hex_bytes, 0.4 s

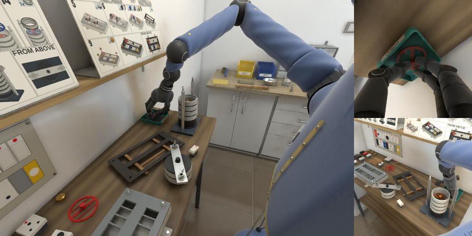R -121 447 807, -37 90 25, -89 -26 -37, 5, tips 0 -14 176, 15 14 178, -15 12 177. Base. Camera 1279, 0 51 86, 100 1 0

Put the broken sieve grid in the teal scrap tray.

7E38147CE800800800EB78007B87F980084F80A800826800800800800
